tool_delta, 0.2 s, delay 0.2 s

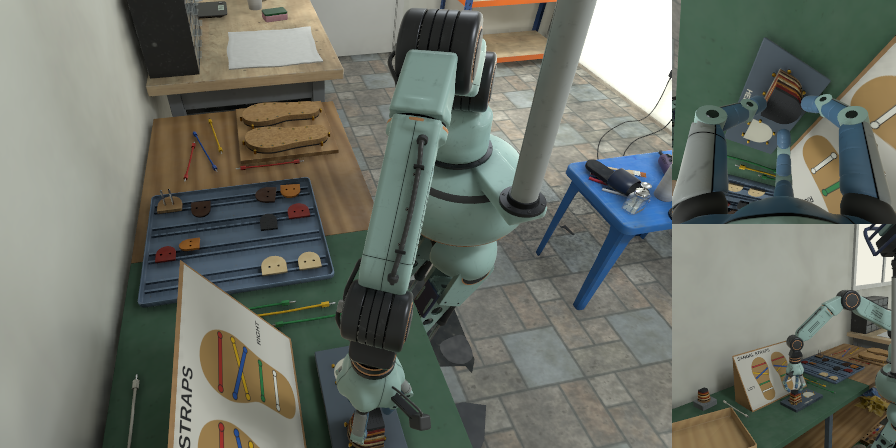R 50 704 319, 0 100 -1, -98 0 -20, 46, tips 0 -31 147, 27 16 147, -27 15 146. Base. Camera 797, 0 69 73, 100 0 0

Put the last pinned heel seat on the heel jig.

R491498487500500500513t500492500i507504500m493504500 B500500500
